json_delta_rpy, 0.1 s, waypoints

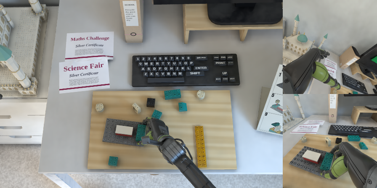R 455 -112 34, 7 59 -80, 99 -13 0, 44, tips 19 4 124, 15 82 125, 7 45 63, -10 43 56, -21 42 51. L 498 327 391, 40 -83 -38, -89 -45 6, 96, tips 15 12 123, 21 -106 124, 4 -106 125, -13 -107 122, -28 -104 102. Base. Camera 5 -183 1395, 41 5 -91, 2 -100 -5

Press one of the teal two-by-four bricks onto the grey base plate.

{"right": {"position": {"x": 0.0, "y": 0.4, "z": 12.8}, "rotation": {"roll": -0.1, "pitch": 0.3, "yaw": -0.2}, "grip": 0.64, "thumb": {"thumb_x": -3.1, "thumb_y": -8.5, "thumb_z": 0.1}, "index": {"index_x": 0.0, "index_y": 18.0, "index_z": 0.0}, "middle": {"middle_x": 0.0, "middle_y": -1.0, "middle_z": 6.0}, "ring": {"ring_x": 0.0, "ring_y": -1.3, "ring_z": 4.4}, "little": {"little_x": 0.9, "little_y": -2.3, "little_z": 6.2}}, "left": {"position": {"x": -0.6, "y": 0.3, "z": 0.3}, "rotation": {"roll": 0.1, "pitch": -0.1, "yaw": 0.0}}, "base": {"forward": 0.7, "left": 0.5, "turn_left": 0.1}}
